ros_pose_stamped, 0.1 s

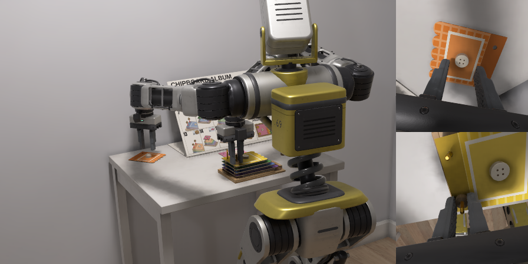R 246 85 69, 0 0 -100, 14 -99 0, 17. L 595 304 46, 0 0 -100, 70 72 0, 36. Base. Camera -1269 672 653, 92 -28 -29, -31 -95 -5
right_pose: {position: {x: 0.2463, y: 0.0850, z: 0.0690}, orientation: {x: -0.998, y: -0.070, z: 0.002, w: 0.002}}
right_gripper: {position: 0.0166}
left_pose: {position: {x: 0.5951, y: 0.3042, z: 0.0456}, orientation: {x: -0.377, y: -0.926, z: 0.000, w: 0.001}}
left_gripper: {position: 0.0362}
base: {forward: 0.0000, left: 0.0000, turn_left: 0.000}

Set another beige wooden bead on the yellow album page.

right_gripper: {position: 0.0286}
base: {forward: -0.0002, left: 0.0000, turn_left: 0.000}
